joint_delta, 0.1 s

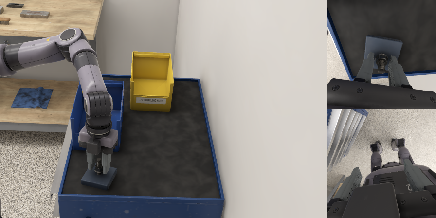R joints 129 0 -78 85 -51 102 -86, 275 50 245, 0 0 -100, 0 -100 0, 94. L joints 117 39 -123 76 -66 81 146, 530 305 50, 0 -1 -100, 88 47 0, 33. Torso joints 371. Camera 1236 -267 858, -54 63 -55, 73 68 7

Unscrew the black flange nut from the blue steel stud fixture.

L491503516498490508377500
